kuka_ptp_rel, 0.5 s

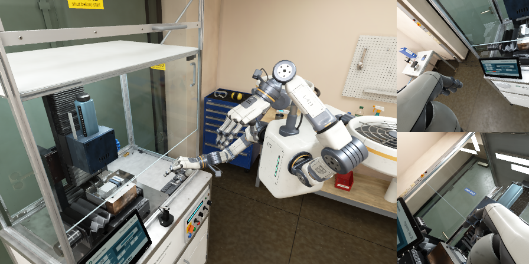R joints 19 32 -33 127 -18 -55 44, 520 -111 265, 76 1 -65, 64 16 75, 47, tips 15 4 124, 15 89 125, 6 44 74, -10 40 66, -21 39 59. L joints 156 42 -98 81 110 -105 41, 370 185 601, 0 0 -100, -100 0 0, 96, tips 15 12 123, 21 -106 124, 4 -106 125, -13 -107 122, -28 -104 102. Torso joints 802. Camera 662 740 938, -26 -85 -45, -96 28 2

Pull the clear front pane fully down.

R: PTP_REL {A1 14.77, A2 -6.71, A3 -1.20, A4 5.82, A5 -2.56, A6 -15.86, A7 -8.55}
L: PTP_REL {A1 0.05, A2 -0.18, A3 0.02, A4 -0.34, A5 0.01, A6 -0.11, A7 -0.14}
SET_torso({t1 -1.1})
